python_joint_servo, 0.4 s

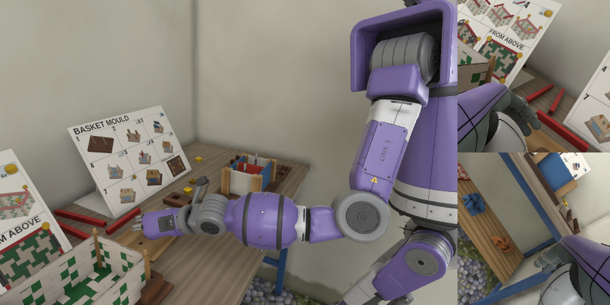R joints -54 19 -4 118 7 -1 -28, 96 -201 769, 31 -18 -93, 80 58 15, 96, tips 15 -12 123, 21 106 124, 4 106 125, -13 107 122. L joints 1 23 36 82 47 -24 44, 401 567 862, 79 -22 -57, -27 -96 0, 42, tips 15 -19 124, 24 -75 126, 6 -75 125, -10 -40 66. Torso joints 515. Base. Camera -193 823 1303, 71 -61 -36, -64 -77 4
right.servo_j([-0.941, 0.323, -0.065, 2.066, 0.124, -0.015, -0.484])
right.gripper.move(0.096)
right.move_thumb(0.015, -0.012, 0.123)
right.move_index(0.021, 0.106, 0.124)
right.move_middle(0.004, 0.106, 0.125)
right.move_ring(-0.013, 0.107, 0.122)
left.servo_j([0.013, 0.408, 0.627, 1.424, 0.817, -0.425, 0.768])
left.gripper.move(0.042)
left.move_thumb(0.015, -0.019, 0.124)
left.move_index(0.024, -0.075, 0.126)
left.move_middle(0.006, -0.075, 0.125)
left.move_ring(-0.010, -0.040, 0.066)
torso.move(0.515)
base.move(0.000, 0.000, 0.000)

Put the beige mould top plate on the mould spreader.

left.servo_j([0.048, 0.415, 0.587, 1.354, 0.833, -0.379, 0.739])
left.move_thumb(0.015, -0.020, 0.124)
left.move_index(0.024, -0.074, 0.126)
